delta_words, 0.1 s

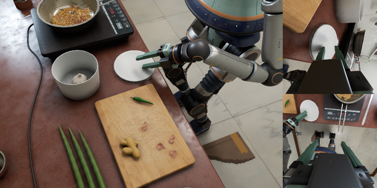R 36 393 861, 0 100 0, -36 0 93, 80. L 19 698 628, -76 58 29, -54 -82 21, 33. Camera 740, 2 82 57, 100 -2 0

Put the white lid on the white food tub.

R right 0 L right 16 down 2 away 7 tipaway 0 open 1
